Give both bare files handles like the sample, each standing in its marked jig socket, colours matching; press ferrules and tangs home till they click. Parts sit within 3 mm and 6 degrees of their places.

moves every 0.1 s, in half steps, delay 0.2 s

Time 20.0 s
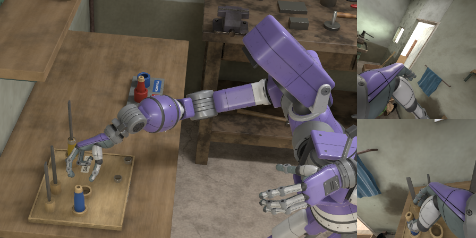C538 R446792543482571432403500525047t515516624i524578625m506577626r490540566e536776616 L563712463416538538543507590096t515512623i521394624m504394625r487393622e672745464

R495542481t501509499i499496500m500496499r500500498
R497534484t500504500i500496500m500495500r500500501
R498520490t500504500i500495500m500495500r500500501
R497510494t499502500i500495500m500495500
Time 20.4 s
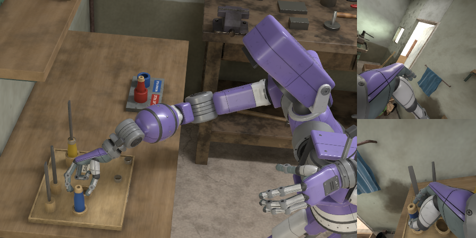C538 R445802538482571432403500525037t515522624i524575625m506574625r490540565e536775613 L563712463416538538543507590096t515512623i521394624m504394625r487393622e672745464

Rt500503500i500495500m500495500
R500500500t500503500i500495500m500495500
Rt500503500i500495500m500495500
Rt500499500i500495500m500499500
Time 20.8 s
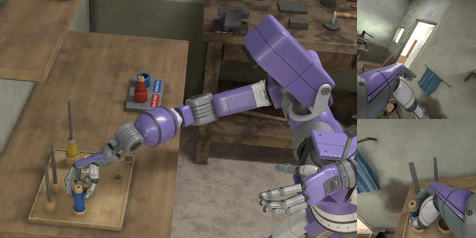C538 R444804537482571432403500525028t515525624i524568626m506568625r490540566e536776611 L563712463416538538543507590096t515512623i521394624m504394625r487393622e672745464

Ri500494500
Ri500494500
Rt500505499i500498499m500497499
Rt501513497i499497498m500494498r500500498
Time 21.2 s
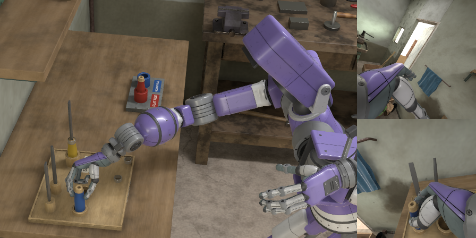C538 R444804537482571432403499525026t515523624i524563626m506566626r490540566e536776611 L563712463416538538543507590096t515512623i521394624m504394625r487393622e672745464

Rt502519495i499494497m500492497r500500497
R500498500t502518495i498492497r500500497
R500490500m499492497r500500497
R500476500t501516496r500500497
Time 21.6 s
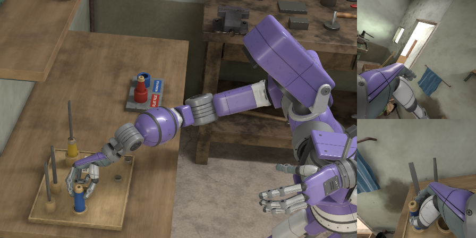C538 R444804537482571432403499525022t515526624i524563625m507564625r490541564e536776611 L563712463416538538543507590096t515512623i521394624m504394625r487393622e672745464

R501454504r500500497
R504434512t502516496r500500497
R510426535500506498500
R515428558502512498500r500501497
